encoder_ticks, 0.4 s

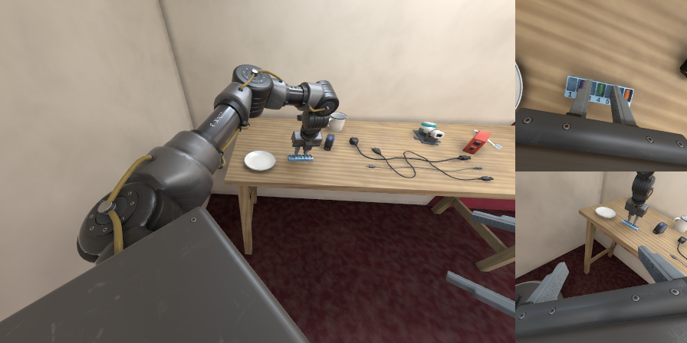R joints 65 42 -37 127 -61 12 -113, 448 -68 215, 6 92 -38, 93 9 36, 110. L joints 104 32 -117 68 -76 -2 -4, 671 418 34, 21 27 -94, 77 -63 -1, 30. Torso joints 592. Camera 106 63 495, 49 56 -67, 76 -66 0
2786,2521,1625,3491,1353,2186,758,110,3231,2408,721,2816,1188,2027,2003,30,592

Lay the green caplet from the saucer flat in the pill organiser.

2786,2520,1624,3491,1353,2186,757,110,3358,2410,632,2912,1182,2109,2065,50,592
